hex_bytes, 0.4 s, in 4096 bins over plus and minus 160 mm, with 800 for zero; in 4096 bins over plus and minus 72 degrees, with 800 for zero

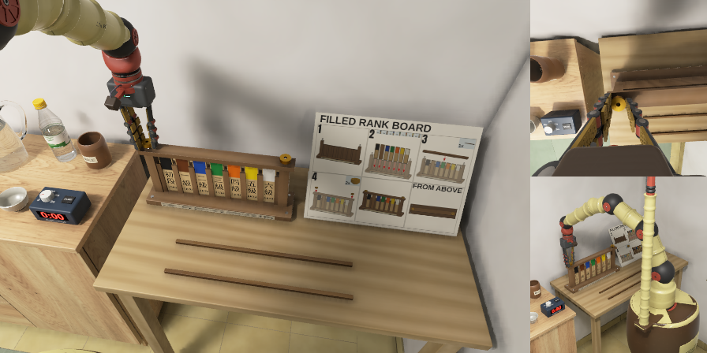R -311 612 730, -1 100 -1, 98 1 -18, 28. Base. Camera 1605, 0 72 70, 100 0 0

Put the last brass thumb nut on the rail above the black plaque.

8038018077FF7FCD01DEA800800800
